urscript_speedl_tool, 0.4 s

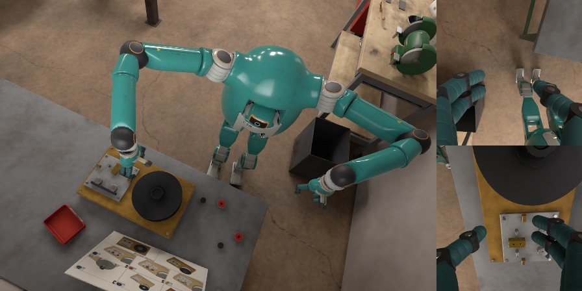R -192 903 329, 0 100 0, -39 0 -92, 59, tips 0 -39 146, 12 38 147, -12 37 147. L 489 888 236, -1 100 -1, -97 0 25, 62, tips 0 40 146, 12 -39 146, -12 -39 147. Base. Camera 1103, 13 89 43, 99 -14 0

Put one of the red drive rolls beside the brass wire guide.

speedl(in_tool([0.238, -0.036, 0.002, 0.00, 0.00, 0.00]), a=5) # right
rq_move(135) # right
set_thumb([0.000, 0.000, 0.000]) # right
set_index([0.000, 0.000, 0.000]) # right
set_middle([0.000, 0.000, 0.000]) # right
speedl(in_tool([0.000, 0.000, 0.000, 0.00, 0.00, 0.00]), a=5) # left
rq_move(129) # left
set_thumb([0.000, 0.000, 0.000]) # left
set_index([0.000, 0.000, 0.000]) # left
set_middle([0.000, 0.000, 0.000]) # left
set_base([0.000, 0.000, 0.000])
